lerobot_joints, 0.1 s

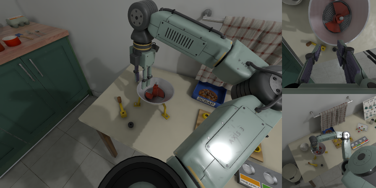R joints 58 106 -68 111 116 -103 -76, 633 11 211, -2 2 -100, -70 -72 0, 43. Torso joints 587. Base. Camera 235 2 556, 68 2 -73, 3 -100 0
{"j1.pos": 58.4, "j2.pos": 106.1, "j3.pos": -67.9, "j4.pos": 111.5, "j5.pos": 115.5, "j6.pos": -103.4, "j7.pos": -76.3, "grip.pos": 36, "t1.pos": 586.8, "forward.pos": 0.0, "left.pos": 0.0, "turn_left.pos": 0.0}

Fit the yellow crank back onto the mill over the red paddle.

{"j1.pos": 53.1, "j2.pos": 105.0, "j3.pos": -69.3, "j4.pos": 114.6, "j5.pos": 116.3, "j6.pos": -101.7, "j7.pos": -85.5, "grip.pos": 36, "t1.pos": 586.5, "forward.pos": -0.1, "left.pos": 0.0, "turn_left.pos": 0.0}
